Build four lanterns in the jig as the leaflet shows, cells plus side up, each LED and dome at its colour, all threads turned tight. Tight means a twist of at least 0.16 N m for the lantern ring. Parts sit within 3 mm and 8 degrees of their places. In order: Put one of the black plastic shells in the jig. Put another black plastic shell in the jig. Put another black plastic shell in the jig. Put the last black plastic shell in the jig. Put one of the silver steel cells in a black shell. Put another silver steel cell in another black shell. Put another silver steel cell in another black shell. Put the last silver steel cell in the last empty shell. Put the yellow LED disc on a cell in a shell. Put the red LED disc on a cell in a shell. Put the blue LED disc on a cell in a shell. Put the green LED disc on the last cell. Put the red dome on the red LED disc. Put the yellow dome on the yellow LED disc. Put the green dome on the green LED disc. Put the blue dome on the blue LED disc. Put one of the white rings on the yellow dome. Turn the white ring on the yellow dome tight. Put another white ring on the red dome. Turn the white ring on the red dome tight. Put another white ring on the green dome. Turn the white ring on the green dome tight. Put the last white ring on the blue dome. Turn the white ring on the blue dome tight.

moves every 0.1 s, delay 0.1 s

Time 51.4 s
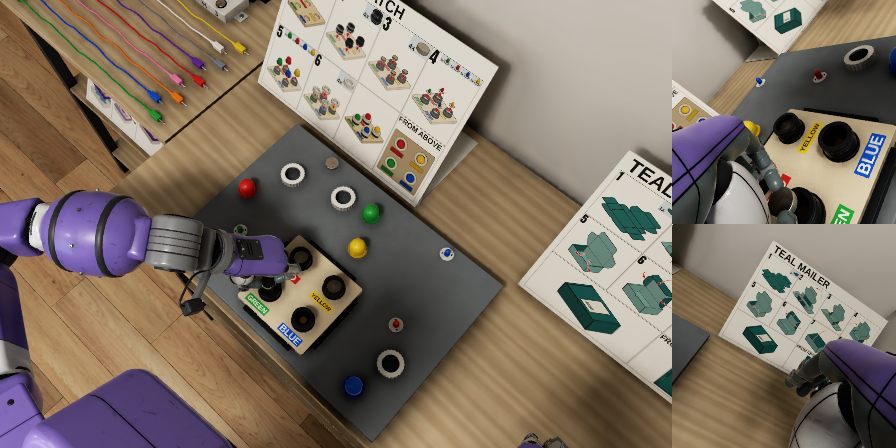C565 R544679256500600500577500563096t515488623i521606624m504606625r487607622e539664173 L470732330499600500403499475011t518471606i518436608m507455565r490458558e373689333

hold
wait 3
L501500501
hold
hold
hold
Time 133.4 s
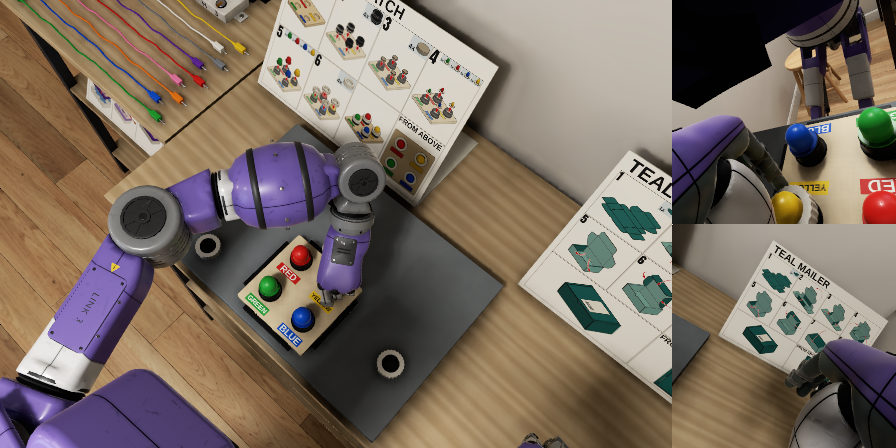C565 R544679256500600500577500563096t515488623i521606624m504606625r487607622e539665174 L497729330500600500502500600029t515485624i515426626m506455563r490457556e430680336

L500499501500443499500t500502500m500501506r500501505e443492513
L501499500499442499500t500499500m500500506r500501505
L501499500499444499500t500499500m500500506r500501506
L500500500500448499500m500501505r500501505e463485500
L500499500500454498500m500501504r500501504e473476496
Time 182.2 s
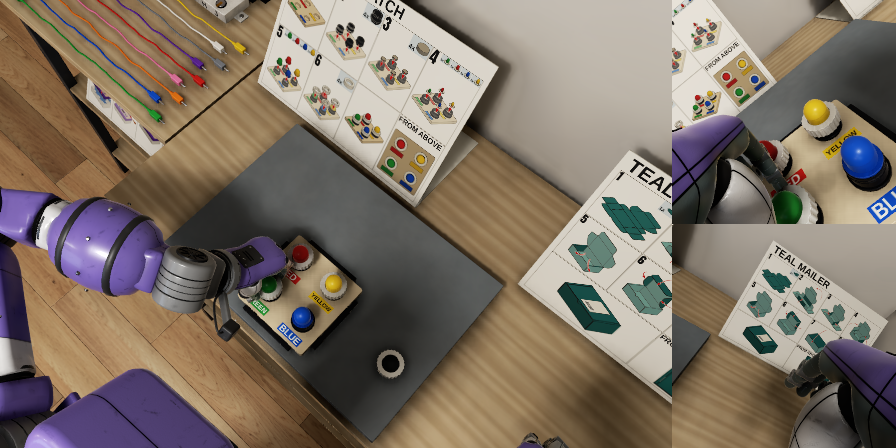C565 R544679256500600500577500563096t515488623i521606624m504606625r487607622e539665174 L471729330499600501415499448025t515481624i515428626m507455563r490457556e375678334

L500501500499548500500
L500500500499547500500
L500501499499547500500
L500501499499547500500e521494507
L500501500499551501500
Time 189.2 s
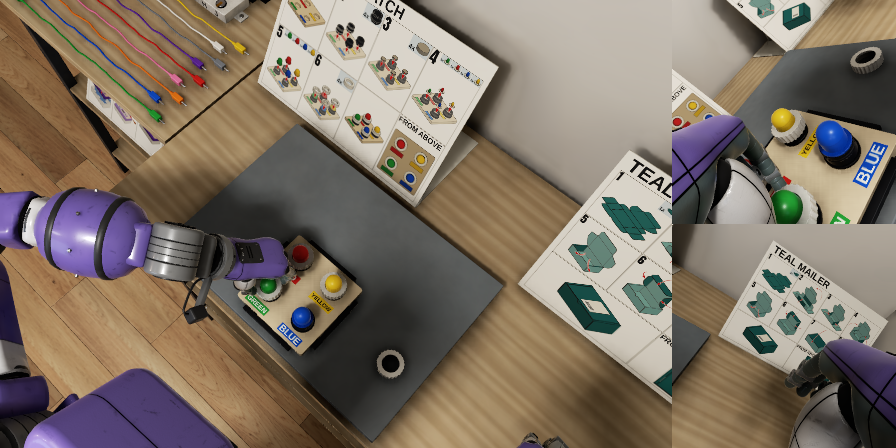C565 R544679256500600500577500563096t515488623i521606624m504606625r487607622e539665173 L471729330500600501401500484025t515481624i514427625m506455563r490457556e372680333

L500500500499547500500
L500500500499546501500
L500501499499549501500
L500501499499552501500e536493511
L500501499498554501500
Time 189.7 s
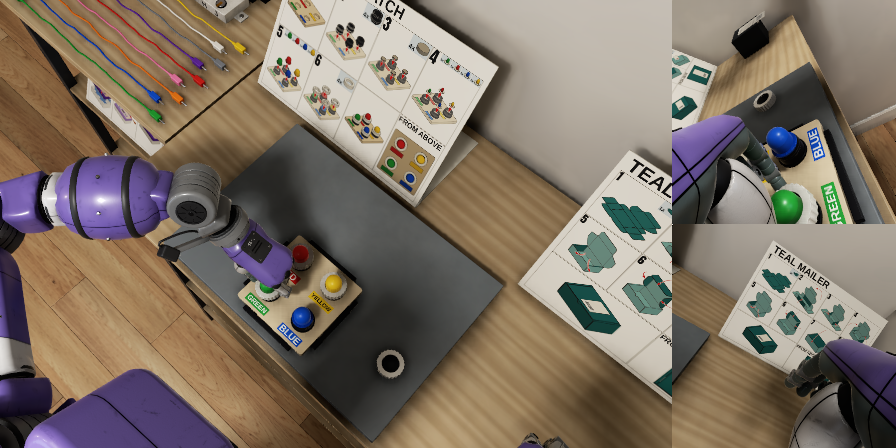C565 R544679256500600500577500563096t515488623i521606624m504606625r487607622e539665174 L470729330500600501424499565025t516480624i514427625m506455563r490457556e382679336

L500500500499555501500
L500501500499554501500e550497507
L500501500500556500500t499489498i503514498r500499499
L500500500500555500500e549494500
L500501500500555501500e547492497
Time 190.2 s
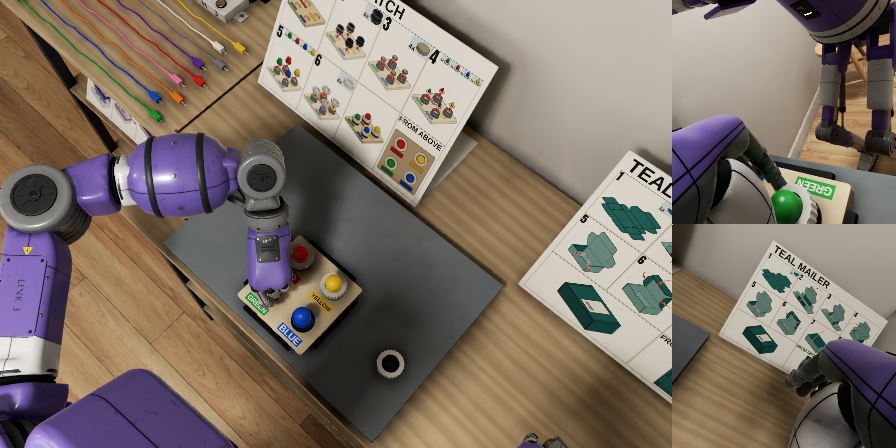C565 R544679256500600500577500563096t515488623i521606624m504606625r487607622e539665174 L470729329501600499512500599025t515480624i515427626m506455563r490456556e406677340

L500500500501545501500
L500500500501524501500
Lt499491499i501512498
Lt499494499i501508498
Lt500495499i501507499m500500502r500501502
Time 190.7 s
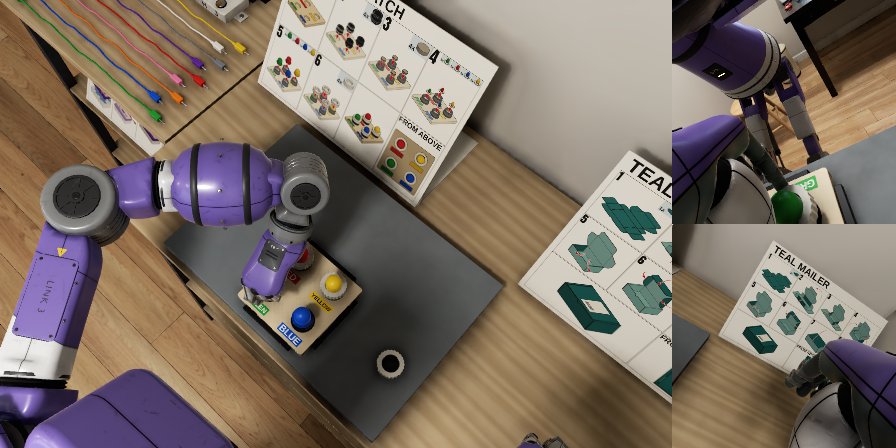C565 R544679256500600500577500563096t515488623i521606624m504606625r487607622e539665174 L470729329500600500551500586025t514481624i515427626m506455563r490456555e416676338

L500501500500498500500t500497500i500504500m500500501r500501501
L500500500500494500500t500499500i500501500m500500499r500500499
L500500500500487500500t500501500i500499500m500500499r500499499
L500501500500477499500e484499502
L500501500500466499500t500502500i500498500
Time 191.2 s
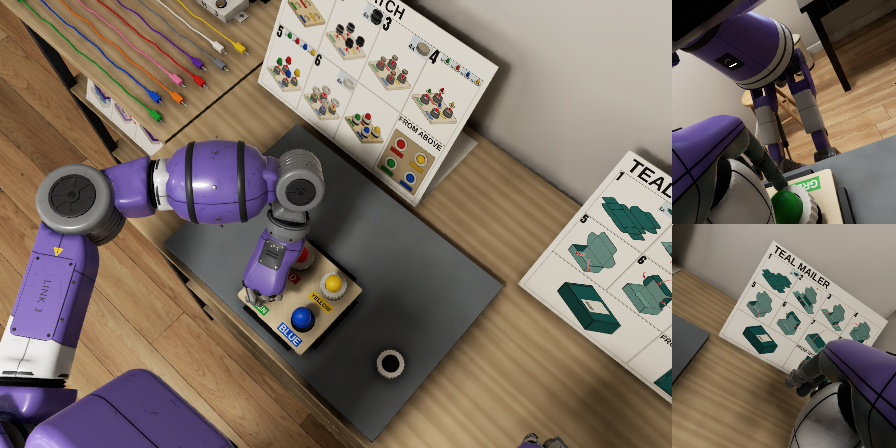C565 R544679256500600500577500563096t515488623i521606624m504606625r487607622e539665174 L470730329500600500535500594028t514483624i515425626m506455563r490456556e412676339

L500500500500455500500t500502500i500498500
L500500500500448500500t501504500i500495500m500501504r500502503e454502499
L500499501500445499500t501502500m500502507r500501505
L500499500500445499500i500498500m500502507r500501505
L500499500499445499500m500500506r500501505e450504490
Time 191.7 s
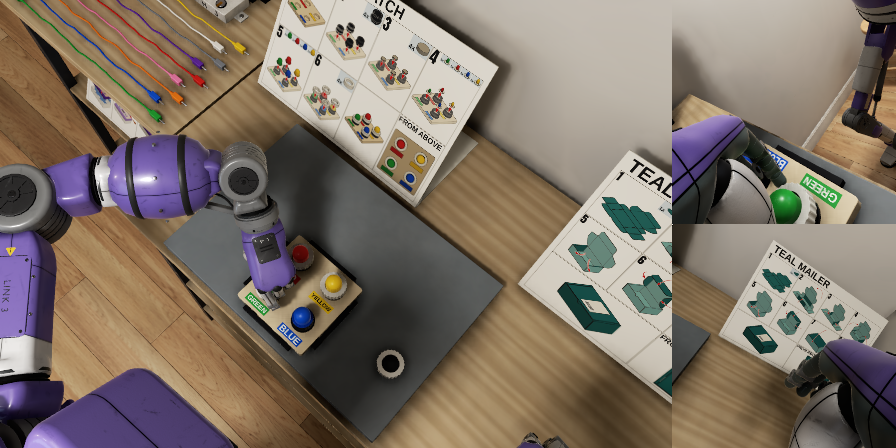C565 R544679256500600500577500563096t515488623i521606624m504606625r487607622e539665174 L470730330499600501449499586032t514486624i515420626m506457569r490458560e390677338

L500500500499446499500m500499504r500501504
L500499500500448499500m500499503r500502504
L500499500500450499500
L500499499500452499500
L500500499500453499500
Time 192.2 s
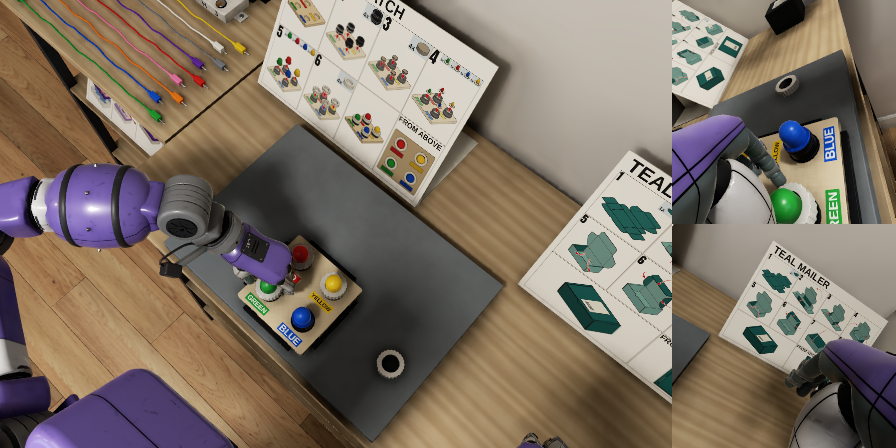C565 R544679256500600500577500563096t515488623i521606624m504606625r487607622e539665174 L470730330499600500401499511033t514486624i515420626m506456574r490460566e373680333

L501499500501454499500
L501499501500454500500
L501500500500451500500
L500501500500449500500
L500500500501445500500
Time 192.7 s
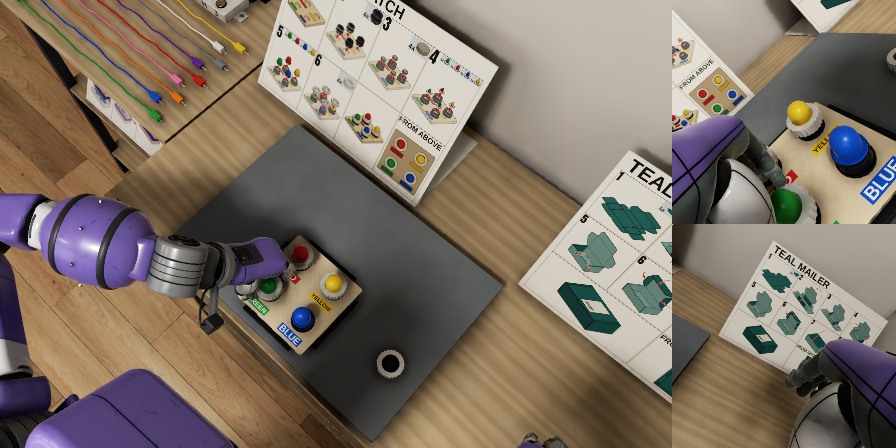C565 R544679256500600500577500563096t515488623i521606624m504606625r487607622e539665174 L470730330500600499426500432033t514486624i515420626m506456574r490460566e379677336

L500500501501445500500
L500500500501445501500e562483507
L500500500500445501500
L500500500500445501500e558480496
L500501499500446502500e551472491
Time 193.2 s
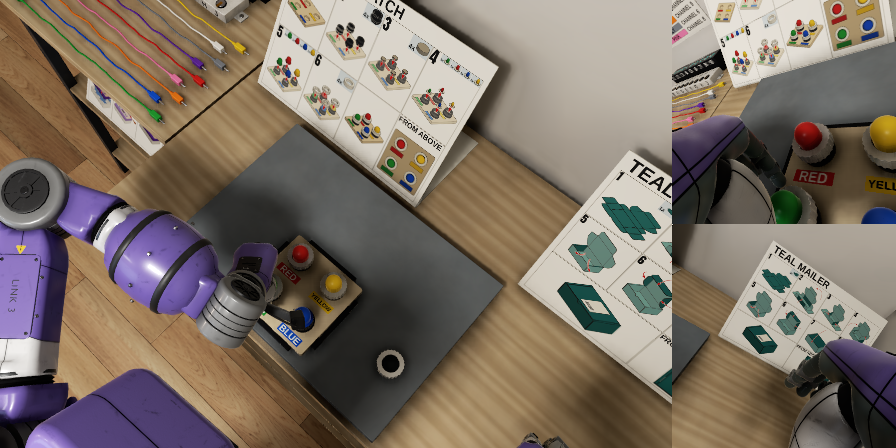C565 R544679256500600500577500563096t515488623i521606624m504606625r487607622e539665174 L470730330501600500515499401033t514486624i515420626m506456574r490460566e407670338

L499499500500445502500e545471487
L499499500500446501500e536482488
L500499500500456501500
L500500499500477501500
hold
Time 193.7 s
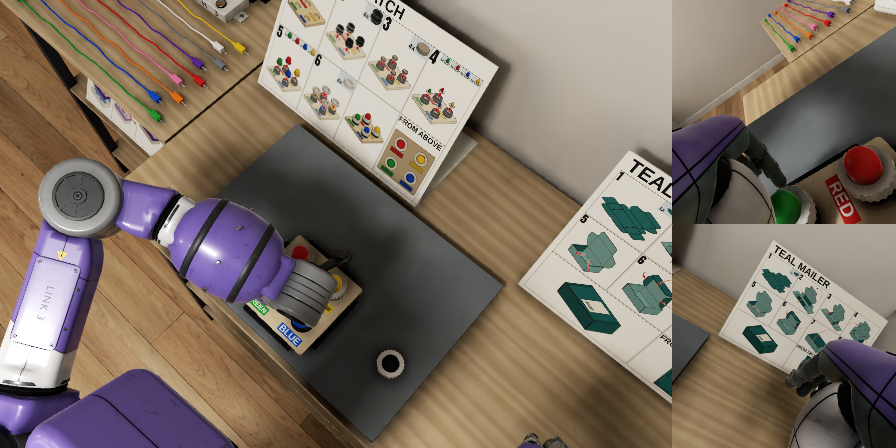C565 R544680256500600500577500563096t515488623i521606624m504606625r487607622e539665174 L470730330500600500581500441033t514486624i515420626m506456574r490460566e423662334

hold
hold
Lt500495500i500506500
hold
Lt500495500i500506500
Lt500496500i500507500
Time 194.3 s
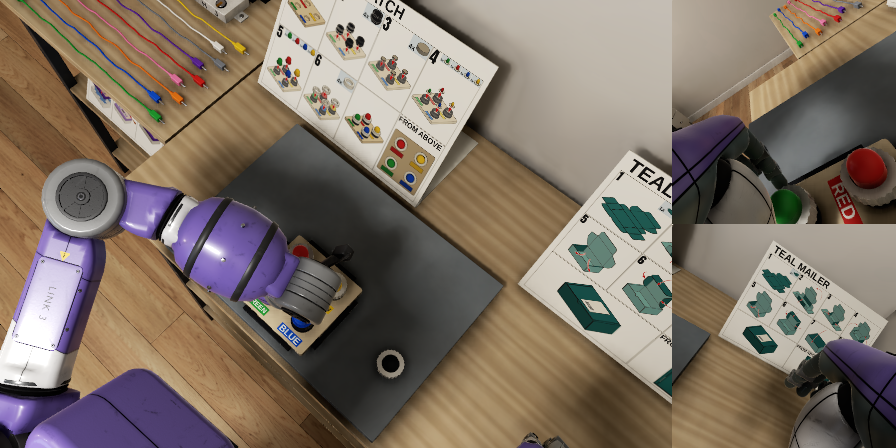C565 R544679256500600500577500563096t515488623i521606624m504606625r487607622e539665174 L470730330500600500581500441027t515482625i515425626m506456574r490460566e423662334

Lt501500500i500503499
Lt501494499i501508498m500500499
Lt501487498i502514497m500500497r500500497
Lt501483496i502516496
L500500500500506500500m500500497r500500497
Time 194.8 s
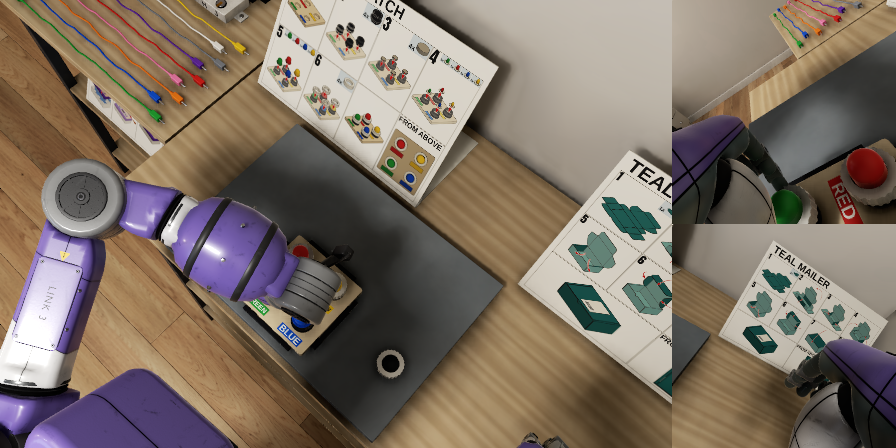C565 R544679256500600500577500563096t515488623i521606624m504606625r487607622e539665174 L470730330500600500581500441025t515482624i516428625m506456572r490460564e423662334

L500500500500517500500t501483496i501516496m500500497r500500497e493494500
L500500501500531500500t501483497m500500497
L500500500500544500500t501484497m500500497r500500497
L500500500500551500500e465501506
L500500500500554500500m500500497r500499497
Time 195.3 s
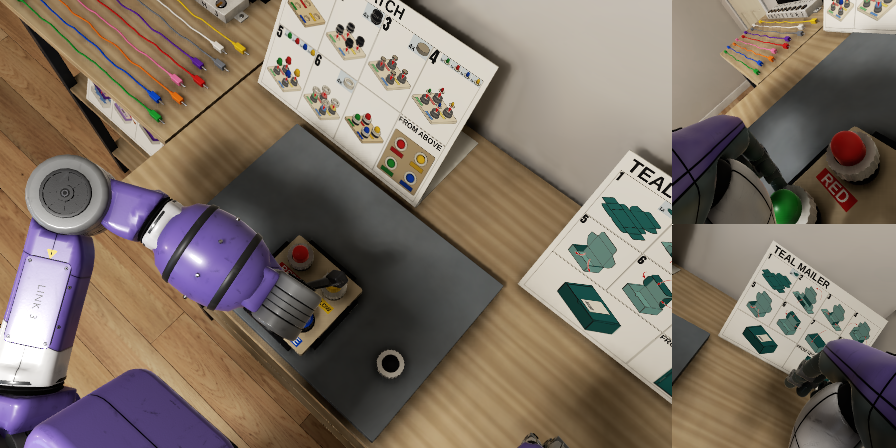C565 R544679255500600500577500563096t515488623i521606624m504606625r487607622e539665174 L470730330500600500542500409024t516481624i514428625m506456567r490460559e414661335

L501500499500555500500e447521509
L500500500499555500500t500484497m500500497
L500500500499554500500m500499498r500499499
L500500499500555499500e440530494
L500500499500553499500
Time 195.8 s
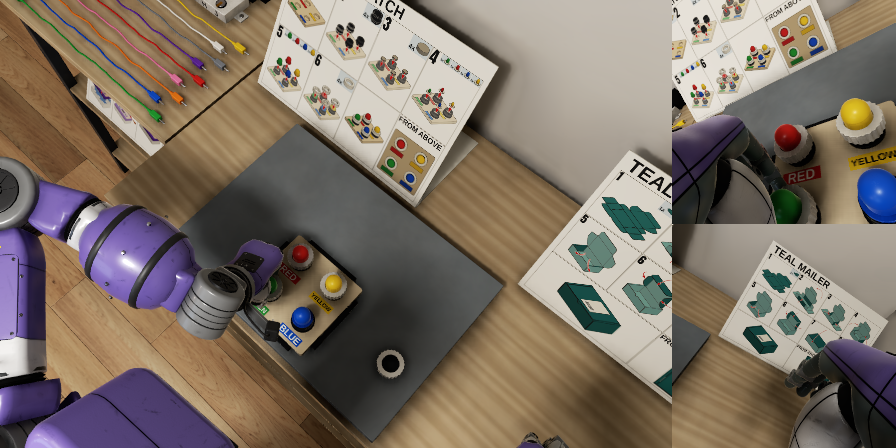C565 R544679256500600500577500563096t515488623i521606624m504606625r487607622e539665174 L471730330499600500448500415024t516481624i514428625m506455563r490459557e385673337

L499501500499552499500t499484497r500499499
L499501501499550499500
L499500500499547499500
L500500500499545500500
L500501501499545500500
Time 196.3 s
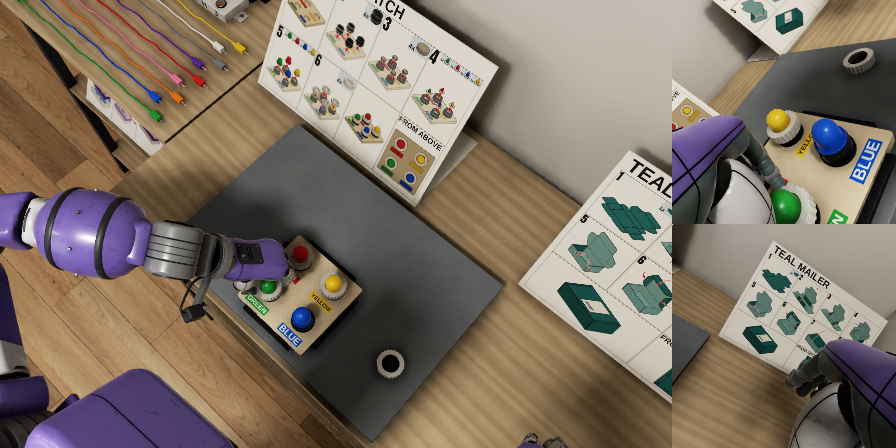C565 R544679256500600500577500563096t515488623i521606624m504606625r487607622e539665174 L470730329500600501401500488024t515480624i514428625m506455563r490457556e372680333

L500501501498546500500
L500500500498547500500
L500501500499551501500e534494511
L500500500499547500500i503518496
L500500500499534500500
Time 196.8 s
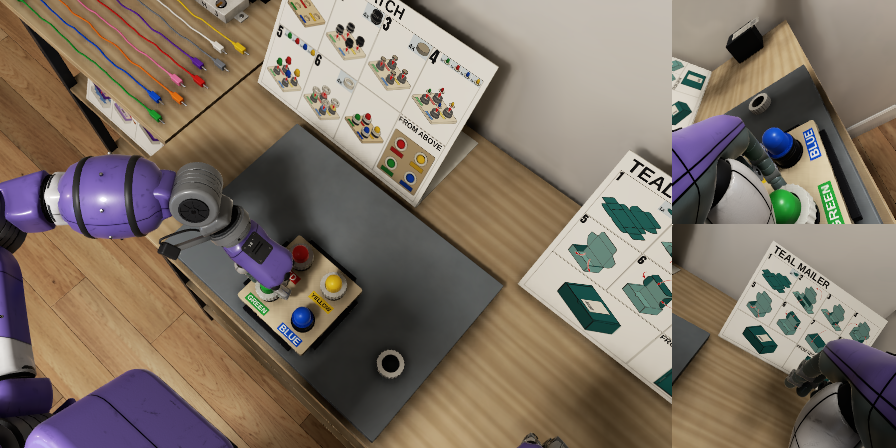C565 R544679256500600500577500563096t515488623i521606624m504606625r487607622e539665174 L470730329500600501426500568024t515480624i514428625m506455563r490457556e384679337

L500500500499526501500
L500500500499522501500e523496504
L500500500500522501500
L500500500500522501500
L500500500500522501500
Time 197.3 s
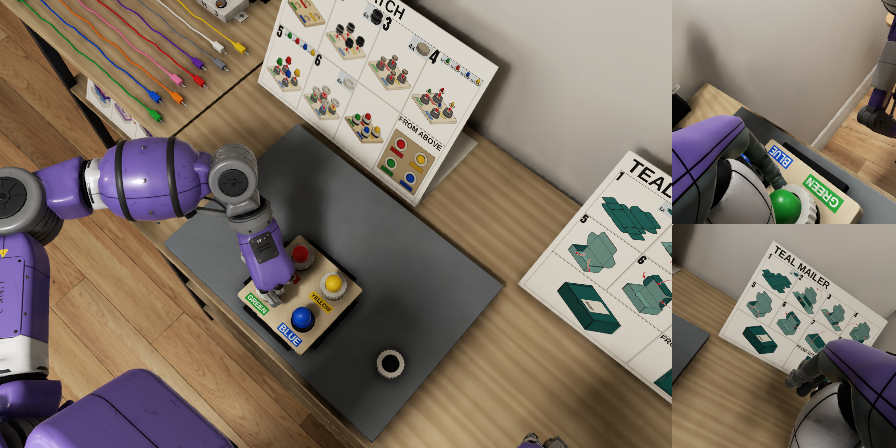C565 R544679256500600500577500563096t515488623i521606624m504606625r487607622e539665174 L470730329500600500464500593024t515480624i514428625m506455563r490457556e395678339

L500500500500521500500
L500500500500518500500
L500500500500513500500e513497500
L500500500500499500500t496484497
hold
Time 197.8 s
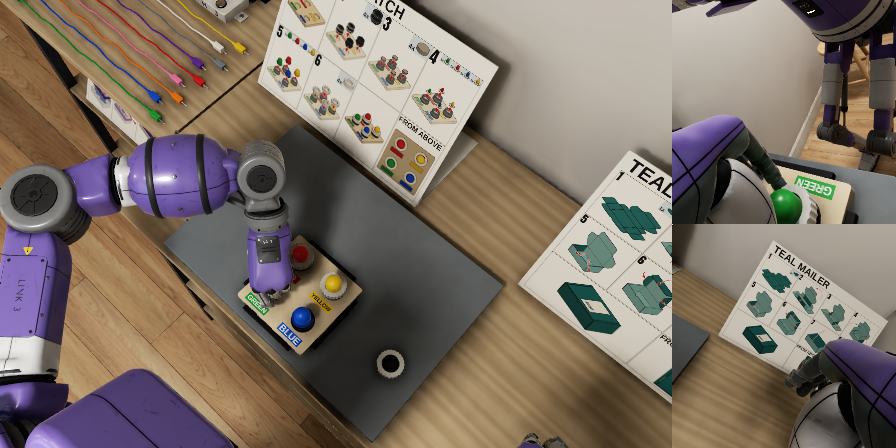C565 R544679256500600500577500563096t515488623i521606624m504606625r487607622e539665174 L471730329500600500492500600025t517481624i514428625m506455563r490457556e401677340

hold
hold
hold
L500500500500506500500
L500500500500510500500
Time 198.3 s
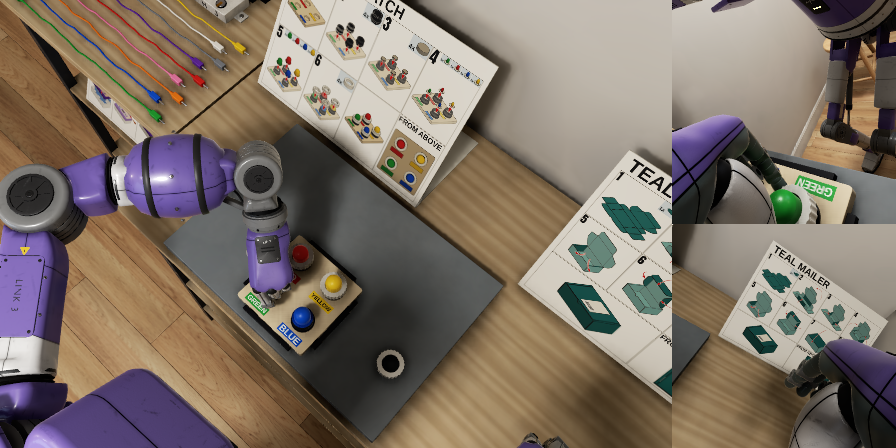C565 R544679256500600500577500563096t515488623i521606624m504606625r487607622e539665174 L470730329501600500490500599025t516481624i514428625m506455563r490457556e401678340

L500500500500509500500
hold
Lt495484496
hold
Lt496488498i503513498
Lt498496500i501505500
Lt500501500i500499500
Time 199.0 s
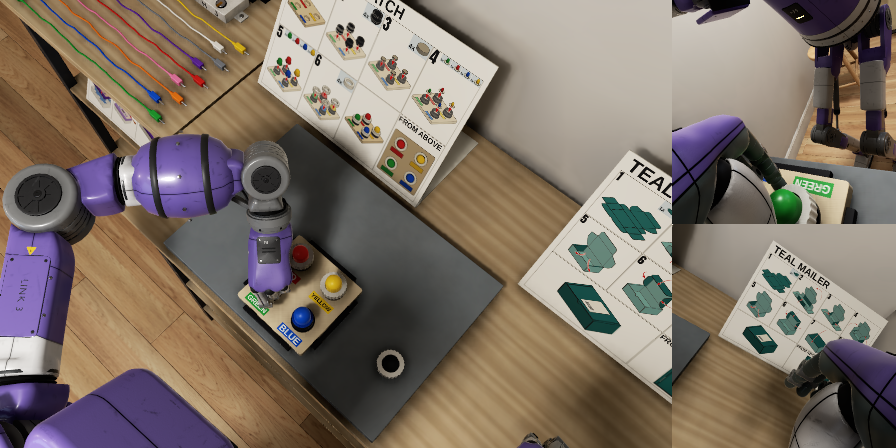C565 R544679256500600500577500563096t515488623i521606624m504606625r487607622e539665174 L470730329500600500497500600025t516481624i514427626m506455563r490457556e403678340

Lt500501500
L500500500t500502500i500499500
Lt499502500i500498500
Lt499505500i500494500m500500502r500501502
L500498500t499508500i501490500m500501505r500501505
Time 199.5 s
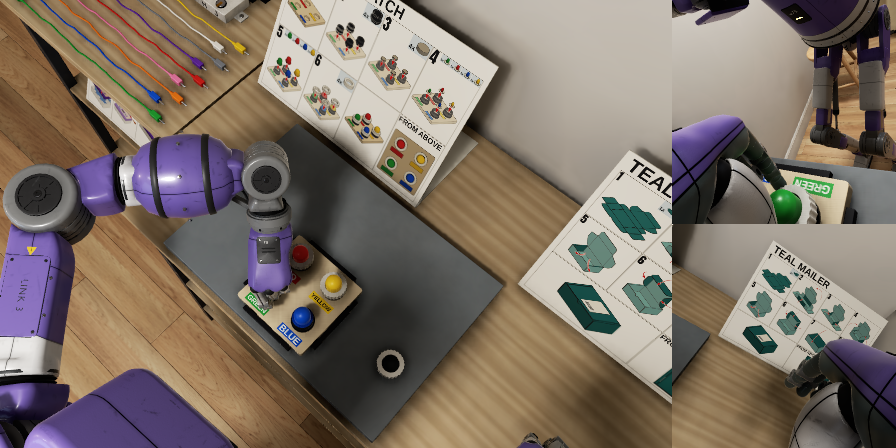C565 R544679256500600500577500563096t515488623i521606624m504606625r487607622e539665174 L470730329500600500497500600031t516485625i514423626m506455564r490458556e403678340

L500496500t499506500i501492500m500500506r500502506
L500486500i501496500m500500506r500501506
L501477499500498500500m500500505r500501505
L508470495500490500500m500501504
L517472490500481500500m500501503r500500502
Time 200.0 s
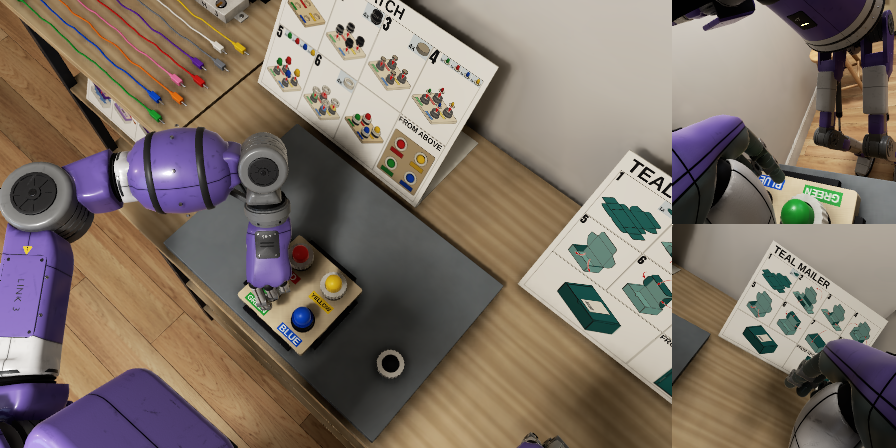C565 R544679256500600500577500563096t515488623i521606624m504606625r487607622e539665174 L472722329501600500492500600040t515491625i515416626m506456573r490460565e402675339

L529482482500472500500
L538493476500466500500e504492499
L543501473499464500500e506489498
L544504473500464500500
L544506473500463500500
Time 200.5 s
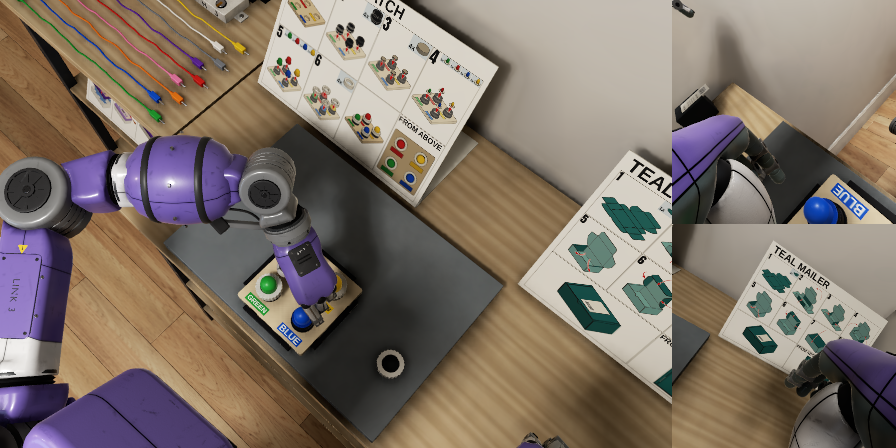C565 R544680256500600500577500563096t515488623i521606624m504606625r487607622e539665174 L490718317499600500438499579040t515491625i515416626m506457574r490460566e405670338

L544507473500462499500
L543511473500462499500e525475491
L542513473500464499500
L538516476501466499500
L533520479501467499500e540484484
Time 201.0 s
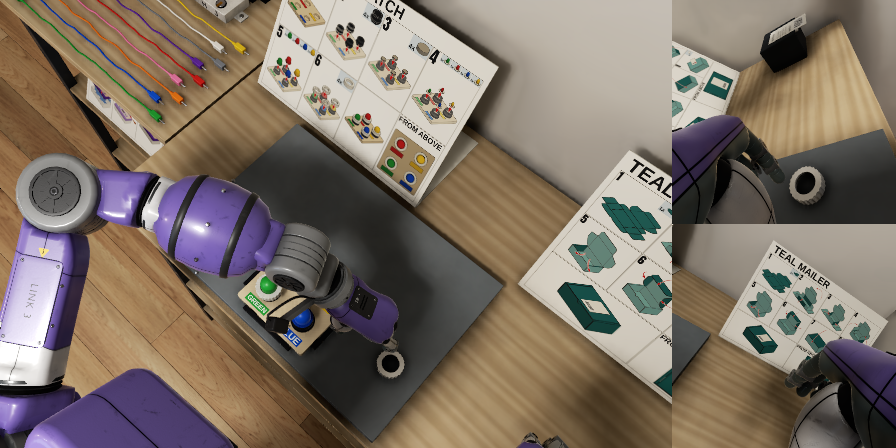C565 R544679256500600500577500563096t515488623i521606624m504606625r487607622e539665174 L512723304498600500403498525040t515491625i515416626m506457574r490460566e421657333

L524522484501469499500e534502491
L515524490500471498500e526517498
L507517496500480498500e514516501
L503508499500491499500
hold
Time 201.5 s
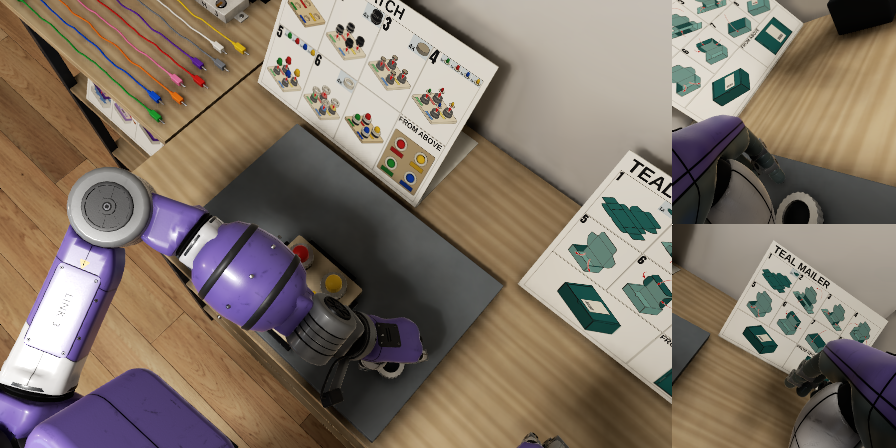C565 R544680256500600500577500563096t515488623i521606624m504606625r487607622e539665174 L520732299500600499401500484040t515491625i515416626m506457574r490460566e432661330

hold
L500503501
L500507501t500496500i500504500
L500509501
L500509501t500496500i500505500
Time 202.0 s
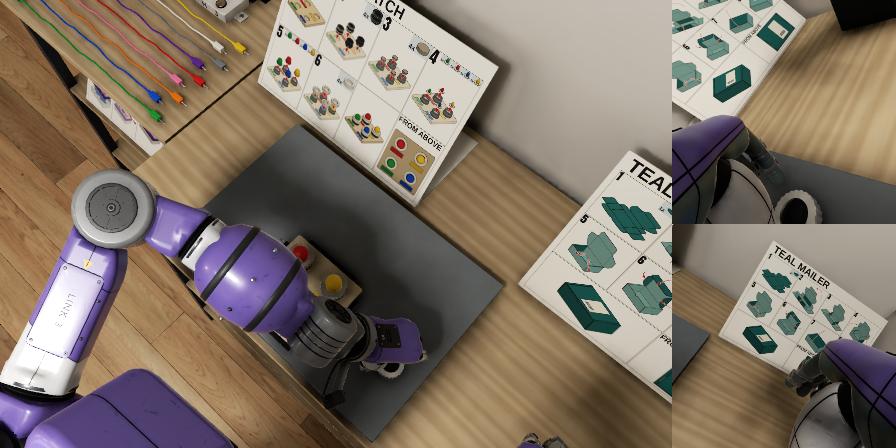C565 R544679256500600500577500563096t515488623i521606624m504606625r487607622e539665174 L520734299500600500401500484036t515488625i515419626m506457574r490460566e433662331

L500506500t500496500i500505500
L500504500i500505500
Lt500497500i500506500
Lt500496500i500506500
Lt500496500i500506500
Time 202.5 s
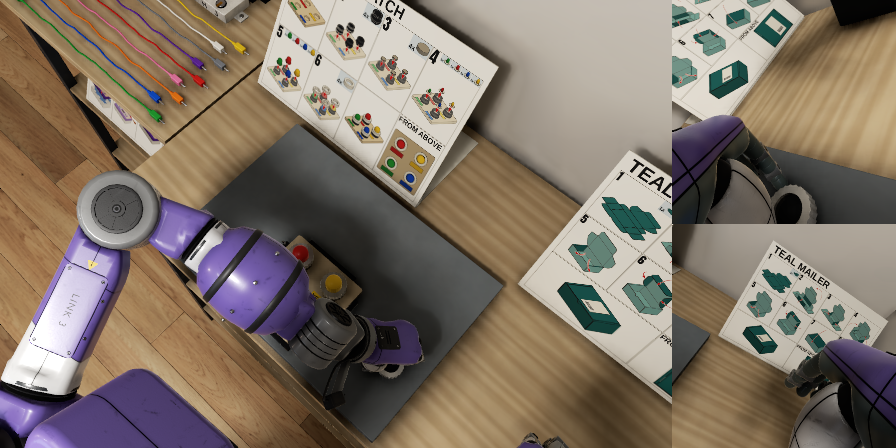C565 R544679256500600500577500563096t515488623i521606624m504606625r487607622e539665174 L520736299500600500401500484027t515483625i515427626m506457574r490460566e433664331

Lt500499500i500501500
Lt500496499i500505499
Lt500491499i501509498m500500497r500500498
L500498500501498500500t500488498i501512497r500500497
L498489501501486500500m500500497r500500497
L495480502500472500500t501487498i501512498m500500497r500500497
L485473507500461500500m500500497r500500497e503478490
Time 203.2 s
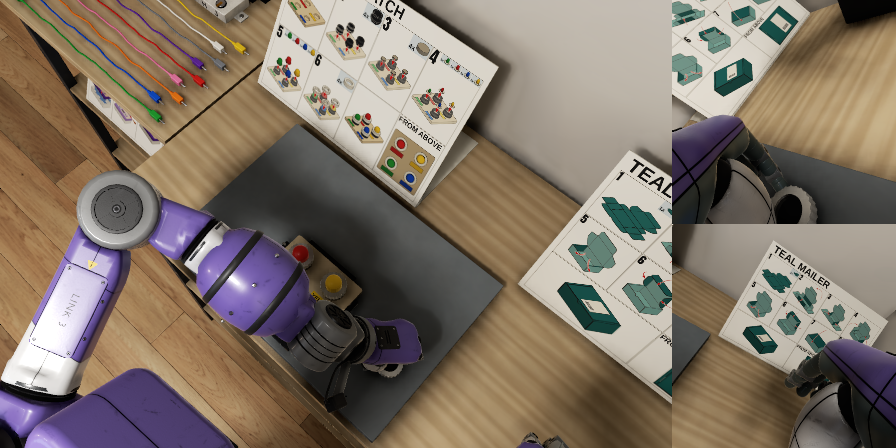C565 R544679256500600500577500563096t515488623i521606624m504606625r487607622e539665174 L519733300500600500404500471025t515482624i515429625m506457571r490460563e434661330

L475472512500455500500m500500497r500500497
L467475516500452500500e498487495
L463481518500452500500t501488498m500500497r500499497
L461487520501453501500
L459489521501451501500m500500497r500499498e497490497
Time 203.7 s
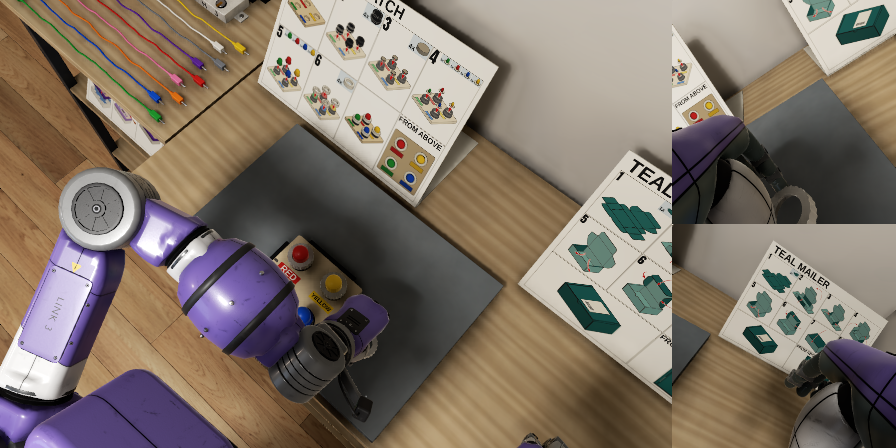C565 R544679256500600500577500563096t515488623i521606624m504606625r487607622e539665174 L505721307501600499455500411025t515482624i515429626m506457566r490459558e432654327

L459493519500452501500e497492497
L461496518500452501500m500499498r500499499e497493498
L469502515500455502500e503495496
L479505511500460502500e508499496
L489506506500474501500
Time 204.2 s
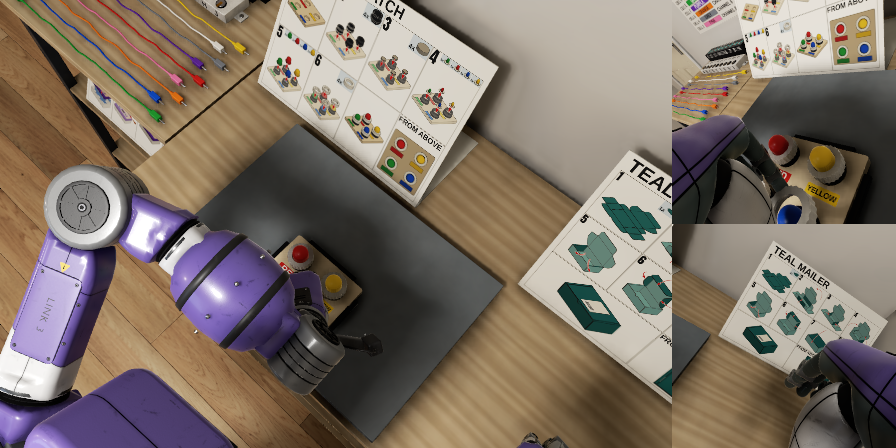C565 R544679256500600500577500563096t515488623i521606624m504606625r487607622e539665174 L486719316501600500535500406025t515482624i515429626m506456563r490458556e432651326

hold
L499500500500498501500
hold
hold
L500501500
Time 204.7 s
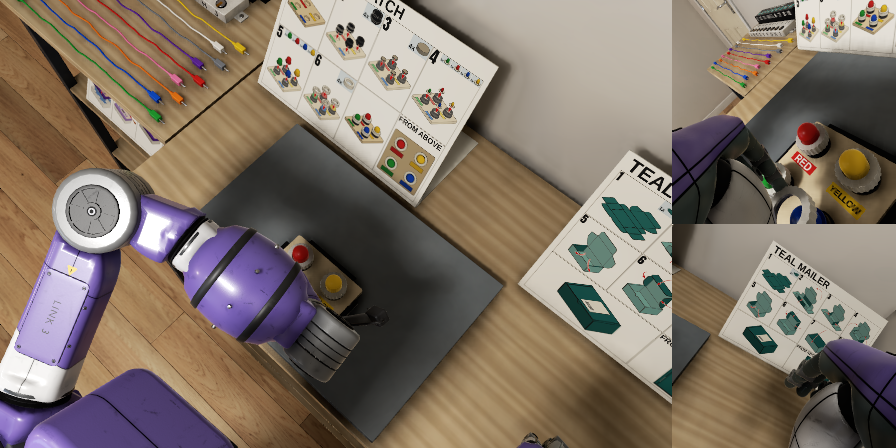C565 R544679256500600500577500563096t515488623i521606624m504606625r487607622e539665174 L484720317500600500549500413025t515482624i515429626m506456563r490458556e433652326

L500502501
L500503501
L500504501
L500506500
L499506500
